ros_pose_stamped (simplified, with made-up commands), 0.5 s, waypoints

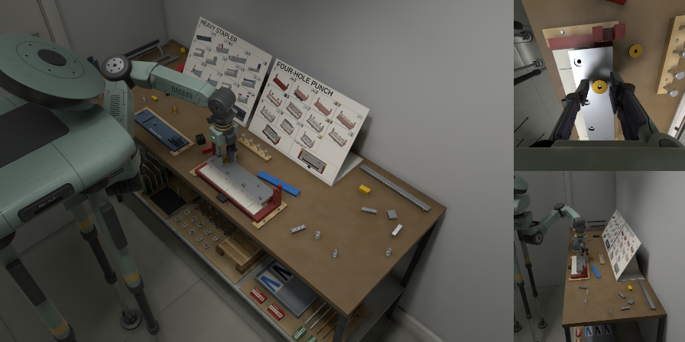R 579 -56 82, 0 0 -100, 100 -9 0, 34. Base. Camera -123 -926 1201, 48 49 -73, 71 -70 0
pose: {position: {x: 0.5791, y: -0.0560, z: 0.0819}, orientation: {x: -0.739, y: -0.673, z: -0.002, w: 0.001}}
gripper: {position: 0.0344}
base: {forward: 0.0000, left: 0.0000, turn_left: 0.000}

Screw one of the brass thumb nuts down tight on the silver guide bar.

pose: {position: {x: 0.5792, y: -0.0557, z: 0.0818}, orientation: {x: -0.740, y: -0.673, z: -0.001, w: 0.000}}
gripper: {position: 0.0004}
base: {forward: 0.0001, left: 0.0006, turn_left: 0.000}
